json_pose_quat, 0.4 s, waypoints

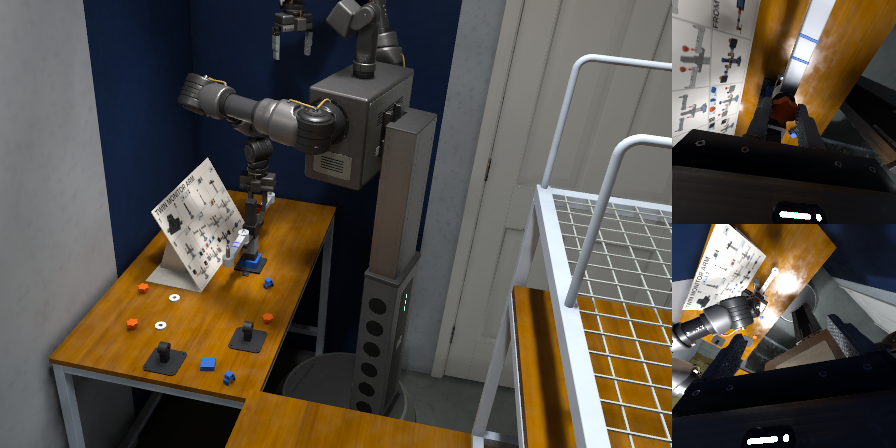R 330 -81 1481, 0 0 -100, -40 -92 0, 110. L 359 62 992, -1 0 -100, -94 -35 1, 32. Base. Camera -619 1626 2013, 35 -79 -50, -89 -44 7
{"right": {"position": [0.330, -0.081, 1.481], "rotation": [0.002, -0.979, 0.206, 0.000], "gripper": 0.110}, "left": {"position": [0.359, 0.062, 0.992], "rotation": [0.003, 0.821, -0.571, -0.001], "gripper": 0.032}, "base": [0.000, 0.000, 0.000]}

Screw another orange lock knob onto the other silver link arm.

{"left": {"position": [0.359, 0.063, 0.992], "rotation": [0.000, 0.497, -0.868, 0.001], "gripper": 0.000}}
